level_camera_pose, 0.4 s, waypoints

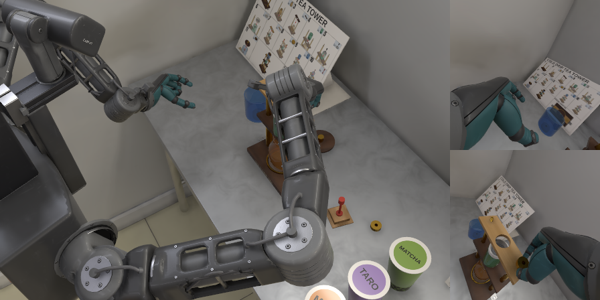R 109 915 832, -1 100 2, 53 -1 85, 11, tips 16 29 124, 15 66 125, 6 45 63, -10 44 56. L -183 1013 1016, 81 58 11, 13 0 -99, 47, tips 15 -4 124, 16 -89 126, 6 -44 74, -10 -40 66. Base. Camera 2010, -6 78 62, 100 8 0
R527729458499600502553499585011t500500500i500500500m500500500r500500500 L454753504581558511513500401047t500500500i500500500m500500500r500500500 B500500500

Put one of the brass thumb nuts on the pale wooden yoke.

R527729458499600502553499585000t501512497i502488497
